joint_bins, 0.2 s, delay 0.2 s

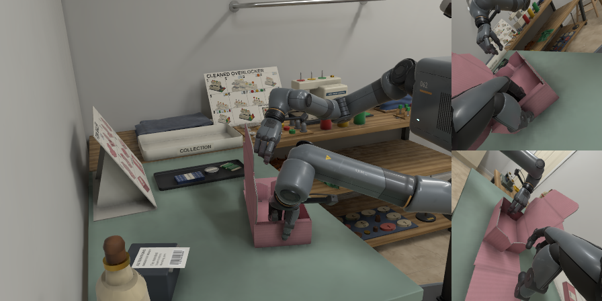R joints 31 50 -26 114 65 -62 -18, 603 -129 118, 26 6 -96, 46 87 18, 32, tips 17 13 110, 27 79 111, 6 44 75, -13 40 67. L joints 43 37 -23 78 85 -87 -70, 627 171 39, 10 -5 -99, 11 99 -4, 3, tips 18 -37 122, 24 -57 122, 6 -56 122, -14 -44 56. Torso joints 547. Base. Camera 865 1033 581, -11 -94 -33, -99 14 -5

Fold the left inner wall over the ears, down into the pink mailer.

127 126 117 120 109 127 146 86 128 128 128 128 128 128 128 128 128 128 128 128 128 128 128 128 128 128 128 0 128 128 128 128 128 128 128 128 128 128 128 128 128 128 128 128
